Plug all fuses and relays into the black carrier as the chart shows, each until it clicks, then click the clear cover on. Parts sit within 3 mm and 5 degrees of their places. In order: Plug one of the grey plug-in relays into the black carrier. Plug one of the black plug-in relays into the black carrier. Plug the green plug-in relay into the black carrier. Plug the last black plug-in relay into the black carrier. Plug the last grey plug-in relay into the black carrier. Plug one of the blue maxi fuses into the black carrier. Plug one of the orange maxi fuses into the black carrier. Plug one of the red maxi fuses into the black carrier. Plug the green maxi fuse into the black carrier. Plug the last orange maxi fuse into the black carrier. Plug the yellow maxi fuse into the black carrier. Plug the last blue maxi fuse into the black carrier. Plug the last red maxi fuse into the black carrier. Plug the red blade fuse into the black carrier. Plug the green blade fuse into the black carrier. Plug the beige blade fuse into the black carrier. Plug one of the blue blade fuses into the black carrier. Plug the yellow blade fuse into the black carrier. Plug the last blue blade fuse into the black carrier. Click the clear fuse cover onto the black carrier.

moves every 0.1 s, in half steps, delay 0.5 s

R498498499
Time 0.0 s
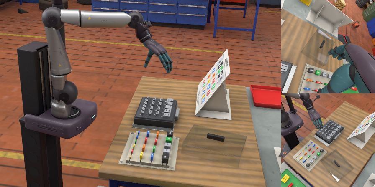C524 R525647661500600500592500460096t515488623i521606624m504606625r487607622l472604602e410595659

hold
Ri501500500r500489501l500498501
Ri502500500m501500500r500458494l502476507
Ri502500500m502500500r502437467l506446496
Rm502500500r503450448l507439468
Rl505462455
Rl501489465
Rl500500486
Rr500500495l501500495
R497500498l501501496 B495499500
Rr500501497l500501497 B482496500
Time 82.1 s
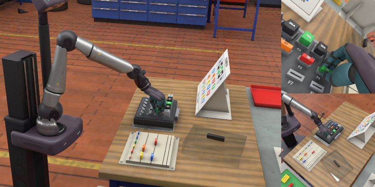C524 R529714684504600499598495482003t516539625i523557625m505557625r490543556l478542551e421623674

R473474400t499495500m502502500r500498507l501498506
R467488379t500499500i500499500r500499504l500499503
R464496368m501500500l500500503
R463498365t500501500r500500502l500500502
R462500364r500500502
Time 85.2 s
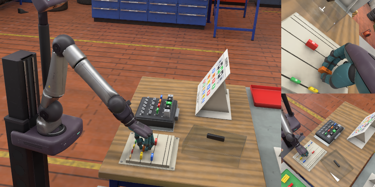C524 R511724613504600499598496482008t515536625i524559625m506559626r490540566l479540559e420623654

R497486501i497487495r500500497l501500497
R499466502r500500497
R501444514l501501498
R503428541r500500497l500500498
R509428575
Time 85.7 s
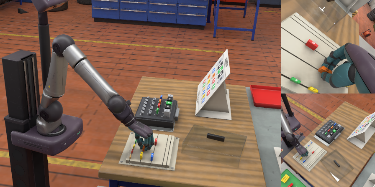C524 R511724613504600499598496482004t515538624i524557625m507557625r490540564l479540558e420623654

R513444608r500501497l500500498
R517464628
R519478641
R521482647r500501498l500501498
R520486648
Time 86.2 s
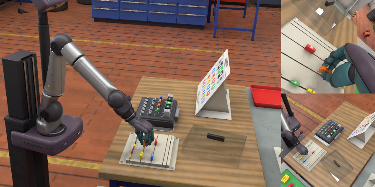C524 R511716616504600499598496482003t515539624i524557625m506556625r490540560l479540554e414621658

R520486648
R520488648t503525489r499501499l500501499
R521486647
R521488647
R521488647
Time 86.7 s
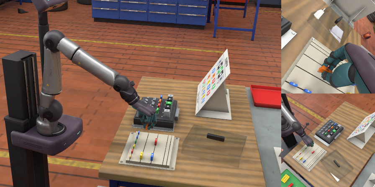C524 R515709641504600499598496482003t515539624i524557625m506556625r490541557l478541552e408620663

R521488649e531506539
R521486649
R520486648
R518486647
R518488647
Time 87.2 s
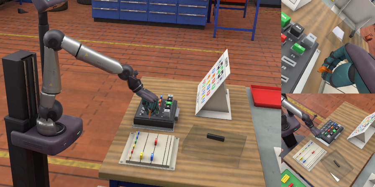C524 R520707670504600499598496482003t515538624i524557625m506556625r490542556l478542551e410621667

R519492646
R519498641
R515512620
R509528587
R506532550
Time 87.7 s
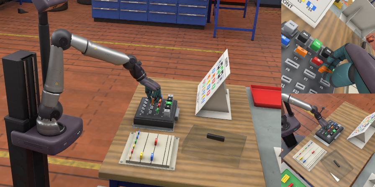C524 R524705700504600499598496482003t515538624i524557625m506556625r490542556l478542551e417623676

R502524524
hold
hold
hold
hold
